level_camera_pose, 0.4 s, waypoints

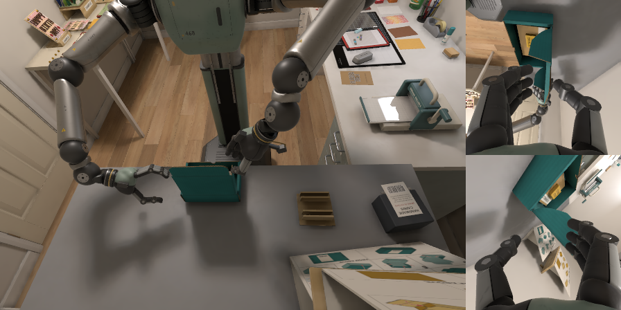R -329 709 371, 90 44 -3, 33 -61 72, 77, tips 0 -48 145, 23 47 147, 0 47 147, -23 47 147. L -56 585 377, -53 85 4, -6 2 -100, 34, tips 0 26 144, 23 -25 146, 0 -25 147, -23 -26 146. Base. Camera 1666, -9 82 56, 99 11 0
R418677343590544497533439572077t500500500i500500500m500500500r500500500 L486646344447585504494502400034t500500500i500500500m500500500r500500500 B500500500

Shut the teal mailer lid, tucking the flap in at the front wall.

R420682334590543496542414530078m500501500 L473640344474597502497501400028t500495499i500503499m500504499r500504499
